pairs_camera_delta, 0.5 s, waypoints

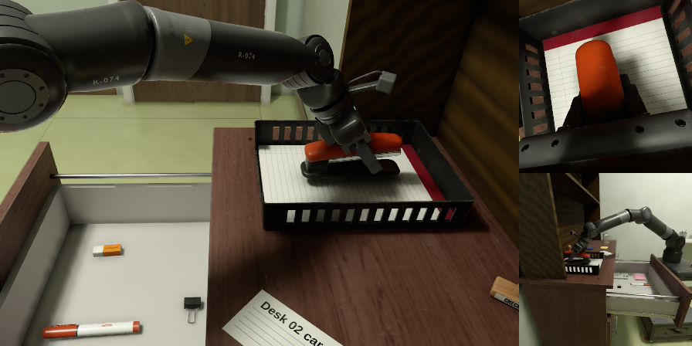R 197 -28 772, 58 62 53, 7 60 -80, 42. Camera 720, 4 -80 -60

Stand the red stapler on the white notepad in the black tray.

position x=-1 y=+17 z=+14 rotation rx=+0.0 ry=-0.1 rz=+0.1 grip=-10
